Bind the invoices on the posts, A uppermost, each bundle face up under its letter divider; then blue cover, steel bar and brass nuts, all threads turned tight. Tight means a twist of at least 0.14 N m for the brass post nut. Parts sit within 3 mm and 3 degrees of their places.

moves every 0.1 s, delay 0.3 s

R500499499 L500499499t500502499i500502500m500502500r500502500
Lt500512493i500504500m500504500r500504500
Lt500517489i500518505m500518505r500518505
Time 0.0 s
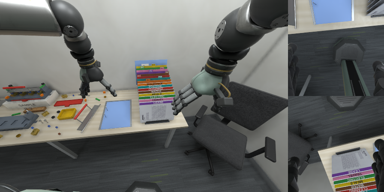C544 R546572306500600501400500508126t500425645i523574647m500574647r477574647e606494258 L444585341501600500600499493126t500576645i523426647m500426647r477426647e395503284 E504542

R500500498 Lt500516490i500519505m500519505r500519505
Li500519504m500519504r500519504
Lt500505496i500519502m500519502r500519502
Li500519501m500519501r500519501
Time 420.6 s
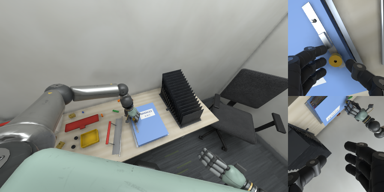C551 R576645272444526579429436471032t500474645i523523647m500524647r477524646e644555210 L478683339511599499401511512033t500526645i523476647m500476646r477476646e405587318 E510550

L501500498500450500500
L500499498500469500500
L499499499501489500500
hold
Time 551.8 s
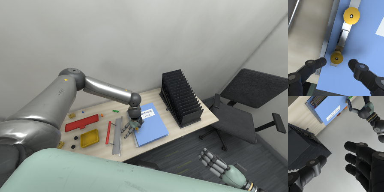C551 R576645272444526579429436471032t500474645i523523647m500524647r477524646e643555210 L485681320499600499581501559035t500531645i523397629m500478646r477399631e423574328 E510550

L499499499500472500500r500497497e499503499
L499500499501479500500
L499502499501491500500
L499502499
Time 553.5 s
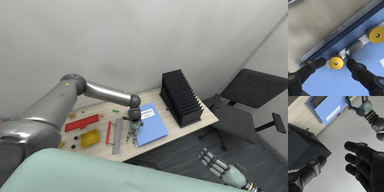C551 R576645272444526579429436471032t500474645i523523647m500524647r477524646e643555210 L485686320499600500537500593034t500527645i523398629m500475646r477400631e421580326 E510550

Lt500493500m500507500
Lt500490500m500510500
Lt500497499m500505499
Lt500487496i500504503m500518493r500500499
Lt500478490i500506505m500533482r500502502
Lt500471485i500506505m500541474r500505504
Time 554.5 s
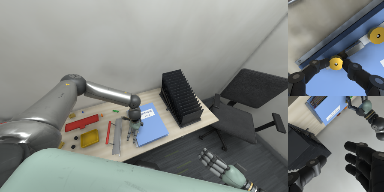C551 R576645272444526579429436471032t500474645i523523647m500524647r477524646e643555210 L485686320500600500537500593017t500518644i523403633m500483645r477404635e421580326 E510550

Li500505503r500506503
L499499499500507500500i500506503
L499499499500520500500i500507504r500503502
L499498499500529499500r500505502
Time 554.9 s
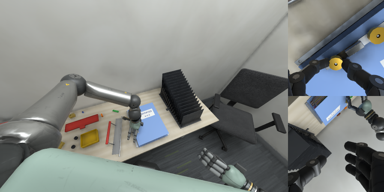C551 R576645272444526579429436471032t500474645i523523647m500524647r477524646e643555210 L485686320499600500537500593017t500518644i523411639m500483645r477410639e421580326 E510550

L499498499500532499500i500505503
L499499499500532500500r500503501
L499499499500532500500r500504502e507489504
L499498499500533500500
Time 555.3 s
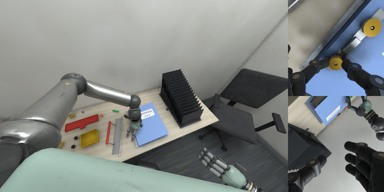C551 R576645272444526579429436471032t500474645i523523647m500524647r477524646e643555210 L485686320500600500559500581017t500518644i523418643m500483645r477415642e422579326 E510550

L499498499500532500500
L498499499500525500500
L498498499500512500500
hold
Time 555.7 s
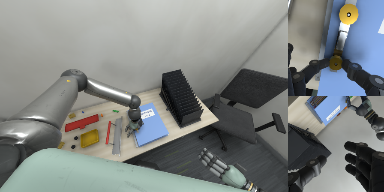C551 R576645272444526579429436471032t500474645i523523647m500524647r477524646e643555210 L485686320500600500590500543017t500518644i523420645m500483645r477421645e424575328 E510550

hold
L499499499500522500500
L498499499500541500500
L498498500500530499500
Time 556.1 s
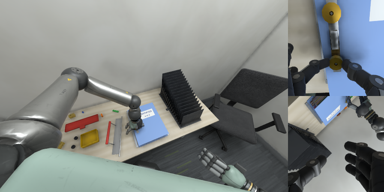C551 R576645272444526579429436471032t500474645i523523647m500524647r477524646e643555210 L485686320500600500598500521017t500518644i523421645m500483645r477423645e425573328 E510550

hold
L498498499500502500500
hold
L498499500500501500500
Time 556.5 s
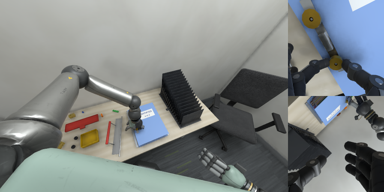C551 R576645272444526579429436471032t500474645i523523647m500524647r477524646e643555210 L485686320500600500599500483017t500518644i523421645m500483645r477423645e426571329 E510550

L498498500500507500500
L498498499500513500500
L498499499500510500500
hold
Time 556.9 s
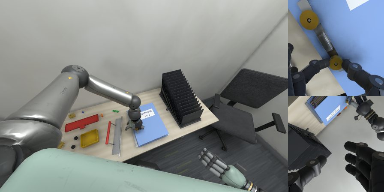C551 R576645272444526579429436471032t500474645i523523647m500524647r477524646e643555209 L485686320500600500598500481017t500518644i523421645m500483645r477423645e426571329 E510550

hold
L498498500500508500500
L498498500500515500500
L498499499500511500500
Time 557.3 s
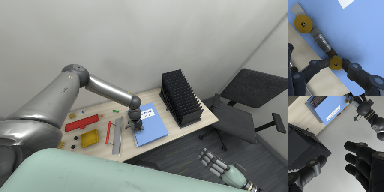C551 R576645272444526579429436471032t500474645i523523647m500524647r477524646e643555210 L485686320500600500595500469017t500518644i523421645m500483645r477423645e427570329 E510550

L498499499
hold
hold
Lt500485494m500523490
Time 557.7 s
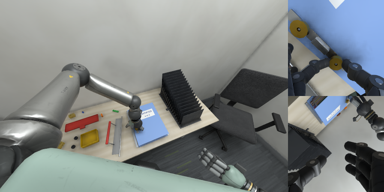C551 R576645272444526579429436471032t500474645i523523647m500524647r477524646e643555210 L485686320499600500590501456017t500518644i523421645m500483645r477423645e428569330 E510550

L498498499t500499500m500501500
Lt500501500m500499500
hold
Lt500500499
Lm500500499
Lt500504500i500498499m500495500r500498499
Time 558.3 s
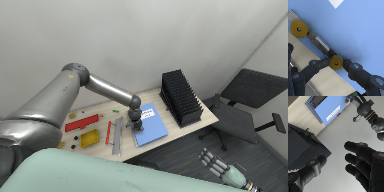C551 R576645272444526579429436471032t500474645i523523647m500524647r477524646e643555210 L485686320499600500590500456022t500521644i523421645m500481646r477423645e428569330 E510550

Lt500505500i500488493m500493500r500487493
Lt500506501i500483490m500494501r500486492
Lt500503501i500484489r500486492
L499498500i500490492r500487491
L499495500i500492494r500489492
L499491499r500494495
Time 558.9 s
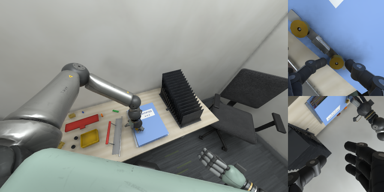C551 R576645272444526579429436471032t500474645i523523647m500524647r477524646e643555210 L485686320499600500589500455032t500526644i523411640m500476646r477413641e428569330 E510550

L499488499i500496497r500496496
L499490501500490499500
L497493504500473499500r500498498
L494496510500462500500r500496496e492503498
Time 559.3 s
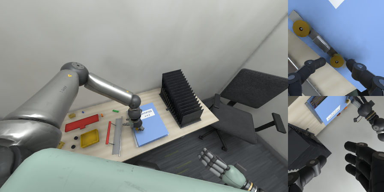C551 R576645272444526579429436471032t500474645i523523647m500524647r477524646e643555210 L485684320499600500589500455035t500527645i523399631m500475646r477400631e427568330 E510550

L493497516500458500500r500496496e491502498
L492498520501457500500
L490499522501457500500r500496496
L490500522500457500500r500496496
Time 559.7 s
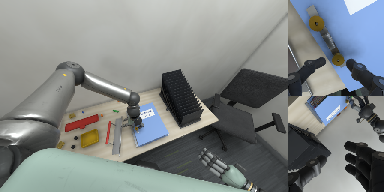C551 R576645272444526579429436471032t500474645i523523647m500524647r477524646e643555210 L484681323500600500599500489035t500527645i523397629m500475646r477400632e424567329 E510550

L490501520500458500500
L492502517501458500500
L495503512501458500500
L496502507501467500500
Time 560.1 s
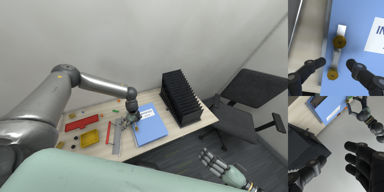C551 R576645272444526579429436471032t500474645i523523647m500524647r477524646e643555210 L481680332500600500586500552035t500527645i523397629m500475646r477400632e419570328 E510550

L498503501500485500500
L499502499500497500500
hold
hold
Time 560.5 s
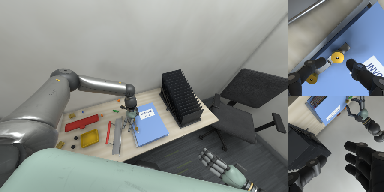C551 R576645272444526579429436471032t500474645i523523647m500524647r477524646e643555210 L478682338500600500542500591035t500527645i523397629m500475646r477400632e416574326 E510550

L499501501
L498503502
L498505501e503500501
L499507499
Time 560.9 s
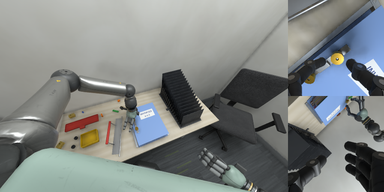C551 R576645272444526579429436471032t500474645i523523647m500524647r477524646e643555210 L478682338500600500539500592035t500527645i523397629m500475646r477400632e416574326 E510550

L500506499
L499504499
hold
L499500499
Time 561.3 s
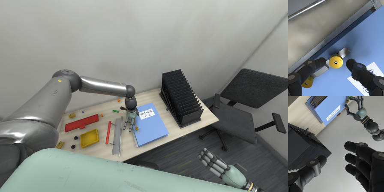C551 R576645272444526579429436471032t500474645i523523647m500524647r477524646e643555210 L478685339500600500539500592035t500527645i523397629m500475646r477400632e417575326 E510550

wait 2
Lt500498500m500501500r500497497
Lt500494500m500505500
Lt500491500m500508500
Lt500494500m500510500
Lt500494500m500505500
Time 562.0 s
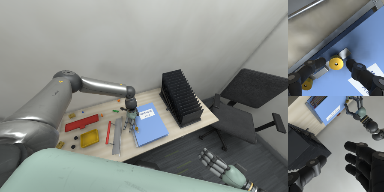C551 R576645272444526579429436471032t500474645i523523647m500524647r477524646e643555210 L478686339500600500540500592033t500526645i523397629m500475646r477401632e417575326 E510550

Lt500499500m500501500
Lt500488495i500502501m500516493r500498498
Lt500478490i500505504m500531484r500501501
Lt500474487i500506505m500537479r500504503
Lt500476488i500506505m500535480r500505504
Lt500475488i500506505m500535480r500506504
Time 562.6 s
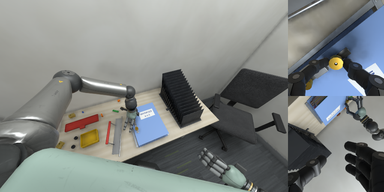C551 R576645272444526579429436471032t500474645i523523647m500524647r477524646e643555210 L478686339500600500540500592020t500520645i523398630m500482647r477401633e417575326 E510550

Li500507505r500506504
L499499499500502500500i500507505m500536480r500505503
L499499499500512500500i500507504r500506504
L499499499500523500500i500506504r500506504
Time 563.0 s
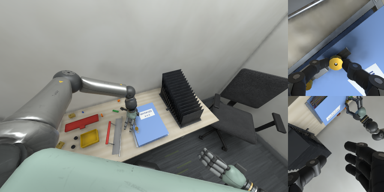C551 R576645272444526579429436471032t500474645i523523647m500524647r477524646e643555210 L478686339500600500540500592017t500518644i523405636m500483646r477407637e417575326 E510550

L499499499500528500500
L499499499500527500500i500505503r500502501
L499499499500517500500i500502501
hold
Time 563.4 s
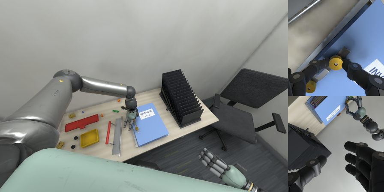C551 R576645272444526579429436471032t500474645i523523647m500524647r477524646e643555210 L478686339500600500555500583017t500518644i523413641m500483646r477414641e418574326 E510550

Li500501500r500501500
hold
L499499499500503499500i500502501r500502501
L499499499500522499500i500503501r500503502
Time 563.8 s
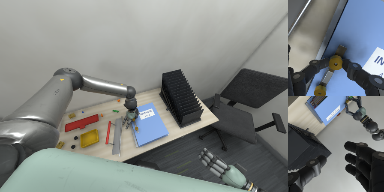C551 R576645272444526579429436471032t500474645i523523647m500524647r477524646e643555210 L478686339499600500575501566017t500518644i523417643m500483646r477416643e419573327 E510550

L499499499500539500500e508488504
L499499500500529500500
Li500502501r500500499
hold
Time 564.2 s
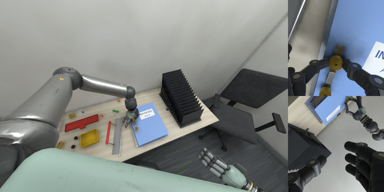C551 R576645272444526579429436471032t500474645i523523647m500524647r477524646e643555210 L478686339500600500588500547017t500518644i523420644m500483646r477418644e419572327 E510550

hold
L499499499500522500500r500502501
L499499499500541500500
L499499500500530500500
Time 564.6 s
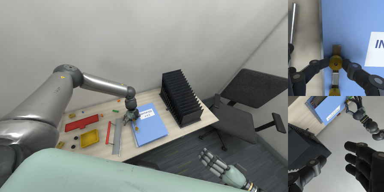C551 R576645272444526579429436471032t500474645i523523647m500524647r477524646e643555210 L478686339500600500595500532017t500518644i523422645m500483646r477420644e420570328 E510550

hold
L498499499500502500500
hold
hold
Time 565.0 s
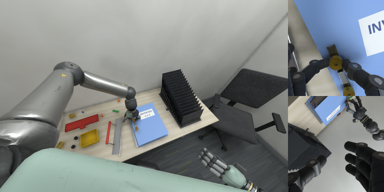C551 R576645272444526579429436471032t500474645i523523647m500524647r477524646e643555210 L478686339500600500600500492017t500518644i523422645m500483646r477422645e422567329 E510550

L499499499500522500500e500501500
L499499500500540500500
L498498500500529500500
L498499500500511500500e501501500
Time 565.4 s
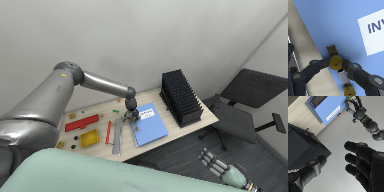C551 R576645272444526579429436471032t500474645i523523647m500524647r477524646e643555210 L478686339500600500599500487017t500518644i523422645m500483646r477422645e422567329 E510550

hold
hold
L498499499500510500500e497504499
L498499499500518500500e495507498
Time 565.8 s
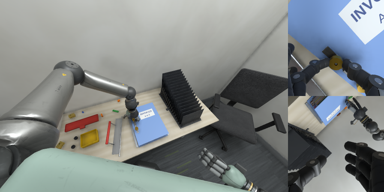C551 R576645272444526579429436471032t500474645i523523647m500524647r477524646e643555210 L478686339500600500588500453017t500518644i523422645m500483646r477422645e423566329 E510550

L498499500500513500500
hold
L498499499500501500500
hold
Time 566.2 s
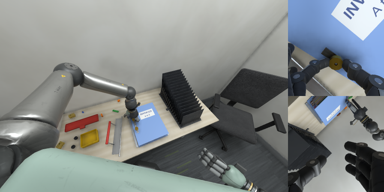C551 R576645272444526579429436471032t500474645i523523647m500524647r477524646e643555210 L478686339500600500580500440017t500518644i523422645m500483646r477422645e421568328 E510550

Lt500481492m500528487
Lt500493498m500510497
L498498500t500501500m500500501
Lm500499500
L499499499t500500499
Lt500500499m500499499
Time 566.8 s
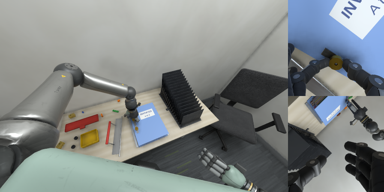C551 R576645272444526579429436471032t500474645i523523647m500524647r477524646e643555210 L478686339499600500578500438019t500519645i523422645m500483646r477422645e421568328 E510550

Lt500502499m500497499
Lt500506500i500492496m500494500r500492496
Lt500507500i500486492r500486492
Lt500507500i500486492r500482488
Li500487491m500498500r500487491
L499496499t500501500i500488491r500490493
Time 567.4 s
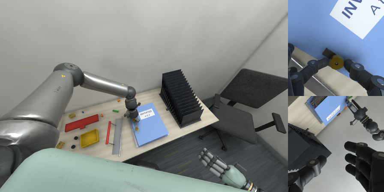C551 R576645272444526579429436471032t500474645i523523647m500524647r477524646e643555210 L478686339499600500579500438026t500523644i523421645m500479646r477420644e422568328 E510550

L499493499t500499500i500491493m500499500r500493495
L499490500t500498500i500494495r500495496
L499489500500497500500
L499493499500483499500
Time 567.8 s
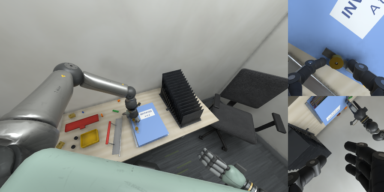C551 R576645272444526579429436471032t500474645i523523647m500524647r477524646e643555210 L478685339499600500579500438036t500529645i523404634m500475646r477402633e421568328 E510550

L499498498500468499500
L499500498500461500500
L499499499501460500500
L498499499501461500500
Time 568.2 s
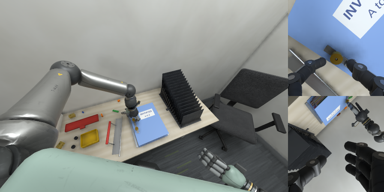C551 R576645272444526579429436471032t500474645i523523647m500524647r477524646e643555210 L478682339500600500585500447035t500528644i523398629m500475646r477398629e419566328 E510550

L499499499500460500500e497507498
L499500498500460500500
L499500498501461500500
L499500498500460500500
